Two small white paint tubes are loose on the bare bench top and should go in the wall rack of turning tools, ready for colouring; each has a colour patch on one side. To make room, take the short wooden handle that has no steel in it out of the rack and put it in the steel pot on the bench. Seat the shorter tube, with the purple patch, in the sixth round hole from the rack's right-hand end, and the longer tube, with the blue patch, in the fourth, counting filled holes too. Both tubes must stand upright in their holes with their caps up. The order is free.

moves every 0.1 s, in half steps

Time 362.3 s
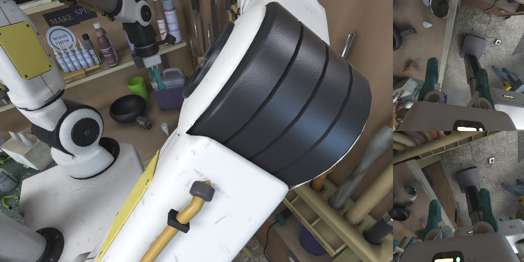C544 R521583355500600500546500411072e507523277 L455589396500600500546500411072e424500334

R499498496 L499498496
R504498488 L497506504500502500500
R510498473 L498520512502508498500
R521498454 L498540528503516496500
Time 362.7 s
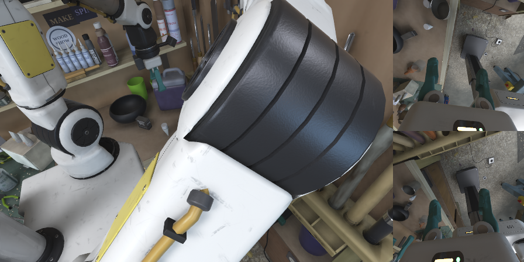C544 R523583352500600500546500411072e507522275 L455592399501600501542500409072e425500336

R531498436 L496558542503524494500
R539498423 L494574554503530492500
R540498419 L495584562503534492500
R540498417 L495588566503534492500
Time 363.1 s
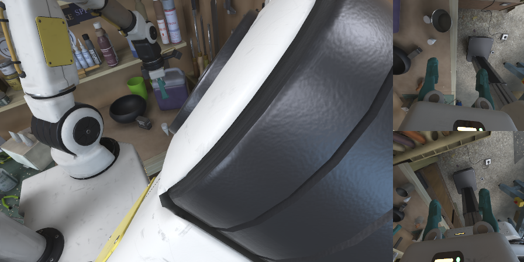C544 R531583337500600500546500411072e508518264 L455608410506600500522499402072e431504351

R540498417e487480446 L493588566503534490481
R540498417 L493586566503534490500
R538498416e498494443 L493586564503534490500
R540498417e506504440 L495588564503536490500
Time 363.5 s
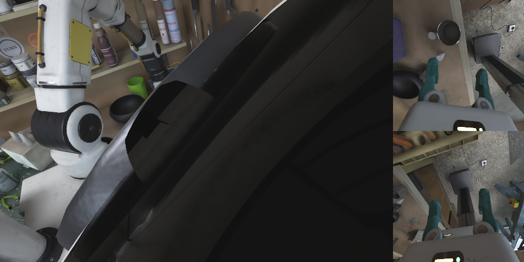C544 R539583320500600500546500411072e505514252 L454627425512599498498498400064e434515372

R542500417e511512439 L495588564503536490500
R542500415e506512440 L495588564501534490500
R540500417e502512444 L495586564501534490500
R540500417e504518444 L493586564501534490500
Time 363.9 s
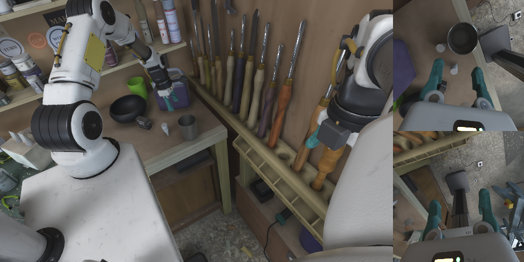C544 R548583304500600500546500411072e506516239 L453645438517598494472499404053e431533388

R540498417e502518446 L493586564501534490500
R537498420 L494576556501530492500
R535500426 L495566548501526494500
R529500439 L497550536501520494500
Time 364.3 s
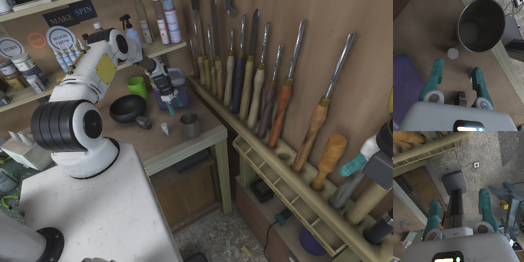C544 R555583289500600500546500411072e505519229 L452661450520597488453499412053e428556397

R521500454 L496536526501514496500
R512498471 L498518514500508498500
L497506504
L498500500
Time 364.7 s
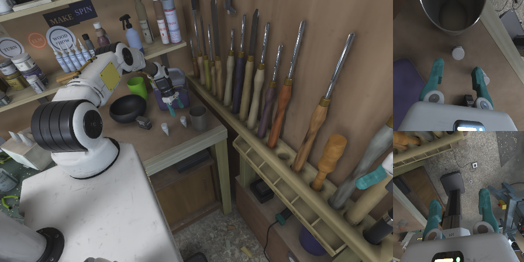C544 R558583284500600500546500411072e505520226 L452665452521597487449499414053e428566398

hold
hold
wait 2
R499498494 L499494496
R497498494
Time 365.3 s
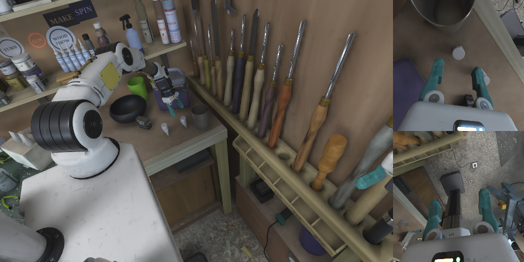C544 R558583284500600500546500411072e505520226 L452665453521597487449500414053e428566398

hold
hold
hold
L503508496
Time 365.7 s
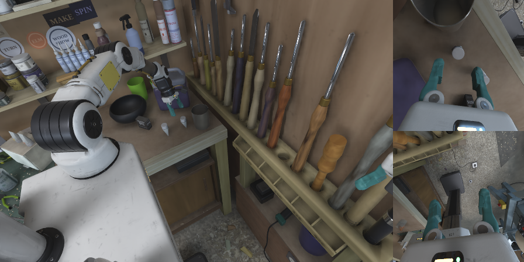C544 R557583284500600500546500411072e504520226 L452664452521597487449500414053e428566398

L507518493
L511526491
L513532492
L514534490
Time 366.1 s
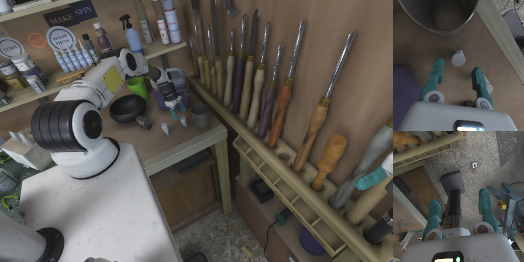C544 R557583284500600500546500411072e504520226 L454671451521597487449499414053e429570398

L512534490
L509528491
L507520493
hold
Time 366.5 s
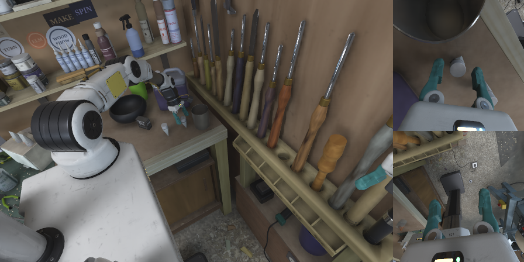C544 R557583284500600500546500411072e504520226 L457677450521597487449499414053e431576397

hold
hold
L498498498502500500467
hold
hold
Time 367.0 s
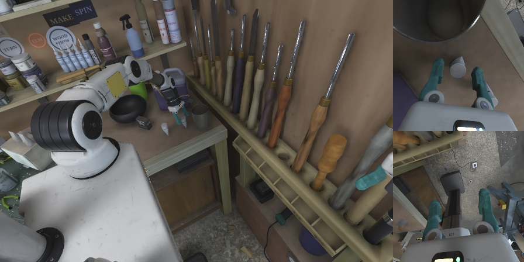C544 R557583284500600500546500411072e504520226 L456677450521597488449500414053e431576397

hold
hold
hold
hold
hold
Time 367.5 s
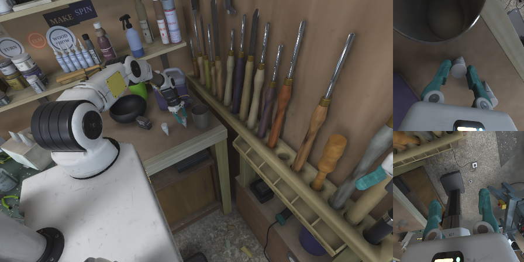C544 R557583284500600500546500411072e504520226 L456677450521597488449500414027e431576397

L501486496500500500490
L501472496
L503452496
L503440496
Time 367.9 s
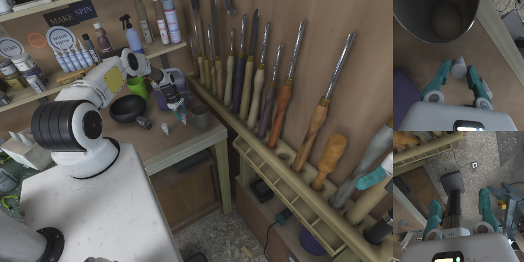C544 R557583284500600500546500411072e504520226 L457670450521597488449500414027e431570398

L503438496
L503444496
L503456496
L501470496
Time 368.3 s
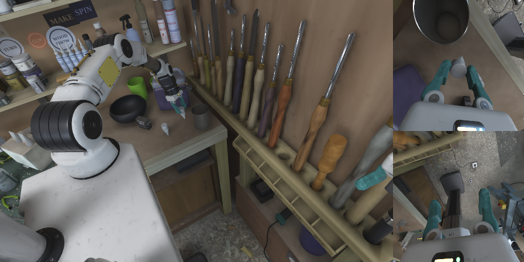C544 R557583284500600500546500411072e504520226 L458660450520597488449500414027e430560397

L500484498
hold
hold
L499498496500500498500
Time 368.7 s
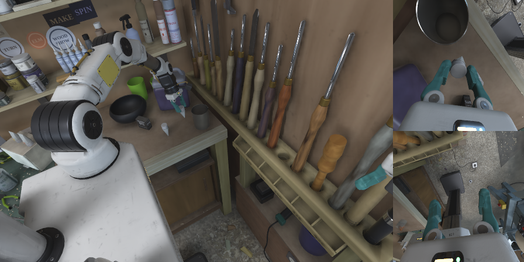C544 R557583284500600500546500411072e504520226 L458659450521597488449500414027e430559397

hold
hold
hold
L506496485500498500500
L517494466500494500500
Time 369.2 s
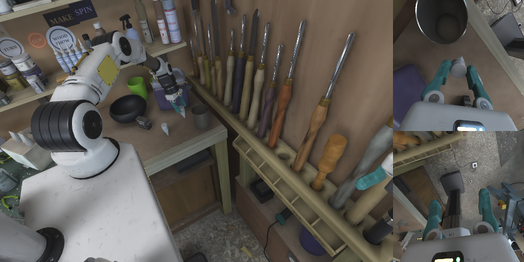C544 R557583284500600500546500411072e504520226 L458659449521597488449500414027e430558397

L530488442500488500500
L541486423500482500500
L551484408500478500500
L558484405500478502500
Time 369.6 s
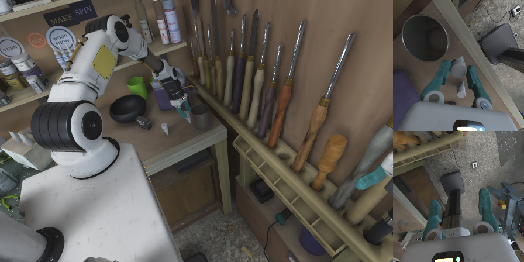C544 R557583284500600500546500411072e504520226 L466657434523597491460501408027e433546394

L564484406498478502500
L567486408498478500500
L571488413498476500500
L576488416500476500500
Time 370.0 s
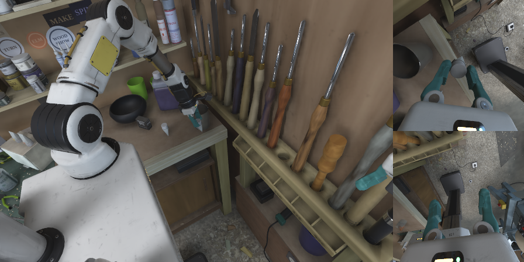C544 R557583284500600500546500411072e504520226 L480655416523597494476500403027e442537387

L580486420500476500500
L582488423500476500500
L585488427500476500500
L590488432500476500500
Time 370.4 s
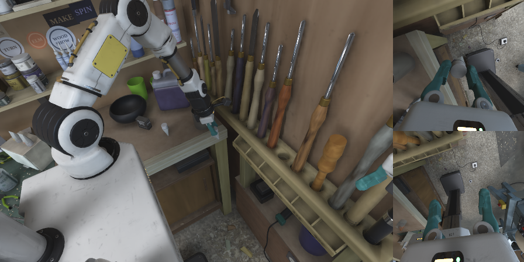C544 R557583284500600500546500411072e504520226 L498652400523597499494500400027e456533378

L592488434500476498500
L592490436500476498500
L592490436500476500500
L593490438500476500500
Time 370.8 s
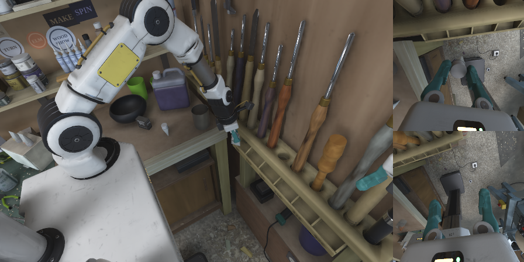C544 R557583284500600500546500411072e504520226 L517651387523597502511500401027e471533363

L595490445500478498500e564524406
L598490451502480498500e557534411
L603492460502482500500
L601496474500484500500
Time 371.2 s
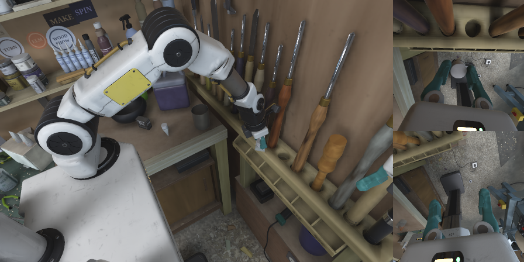C544 R558583284500600500546500411072e504520226 L538649376522597506526500404027e482540345

L590498488500488498500
L577500501500492498500
L551500509
L533500513
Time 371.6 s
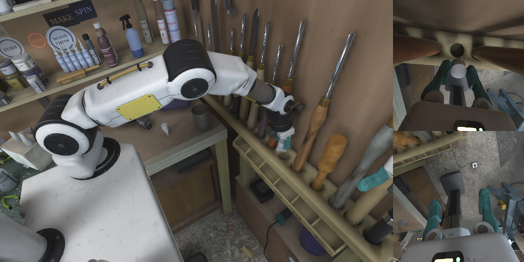C544 R558583284500600500546500411072e504520226 L555649375522597507532500405027e488552341

L513498510
hold
hold
hold
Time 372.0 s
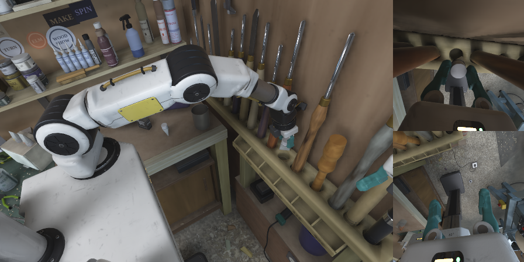C544 R557583284500600500546500411072e504520226 L557649376523597508532500405027e488554342

hold
L495500503
L495500505
hold
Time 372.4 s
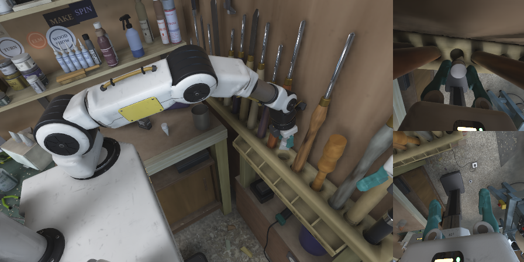C544 R558583284500600500546500411072e504520226 L557650377522597508532500405027e488554342

hold
hold
L500512500500500498500
L502526502
L502534502500500498500
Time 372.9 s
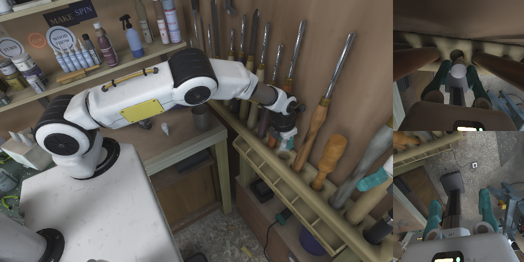C544 R557583283500600500546500411072e504520226 L557653377523597508532500405027e488556343

L502536500
L498536498
L496534497
L496532497
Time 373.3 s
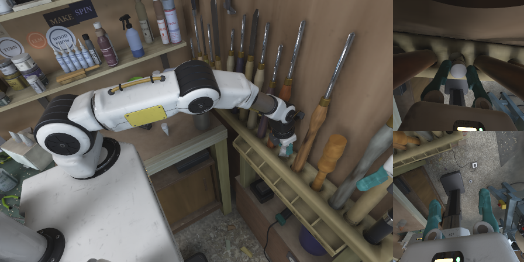C544 R558583284500600500546500411072e504520226 L558660376523597508532500405027e489563343

L496532497
L494530499
L496524499500500498500
L496514499
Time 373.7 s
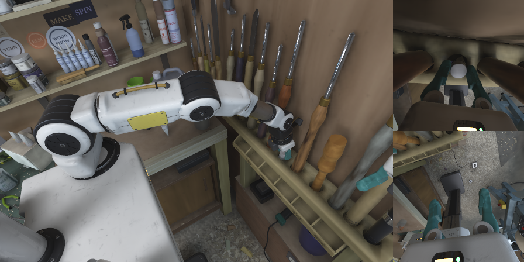C544 R558583284500600500546500411072e504520226 L557667376524597508532500405027e489569344

hold
hold
L496500499
hold
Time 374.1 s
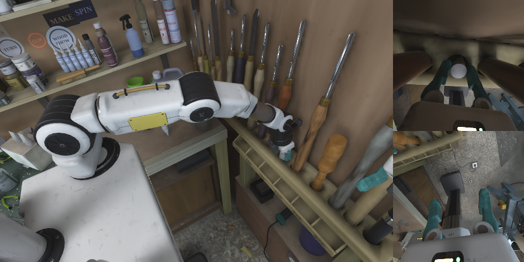C544 R557583284500600500546500411072e504520226 L557668376524597508532500405027e489569344

L496500499500500500517
hold
hold
hold
hold
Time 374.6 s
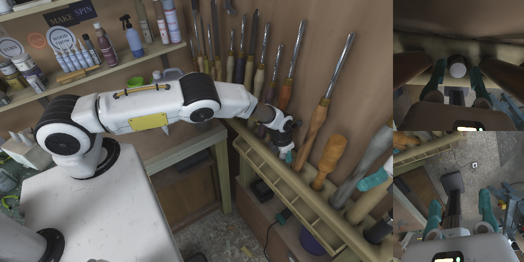C544 R558583284500600500546500411072e504520226 L557668376524597508532500405044e489569344

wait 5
L498498500
hold
hold
hold
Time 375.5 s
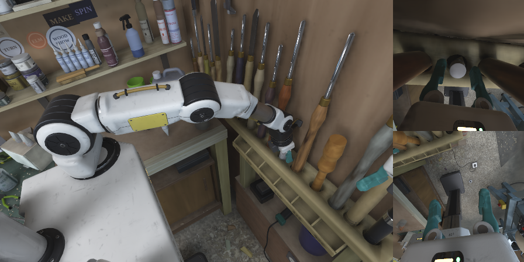C544 R558583284500600500546500411072e504520226 L557668376524597508532500405044e489569344

L486486496
L475474492
L460458486
L448444479500500498500
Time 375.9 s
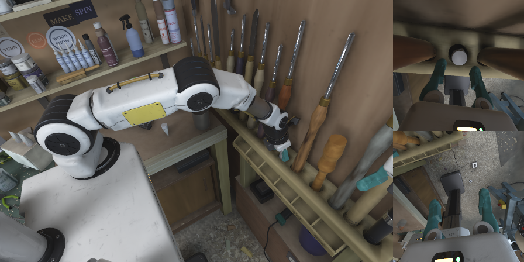C544 R558583284500600500546500411072e504520226 L552662374525597508532500405044e489560343

L452430465504504488500
L464424453507508481500
L485428447508510475500
L505440448508510471500
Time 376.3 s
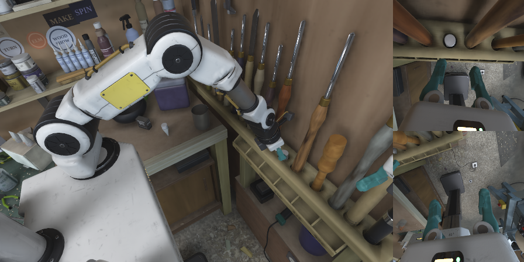C544 R557583283500600500546500411072e504520226 L547647364539591511527500404044e483539342

L521450450509512467500
L527454451509512467520
L529454452507512467500
L529454452505512466500e481496548
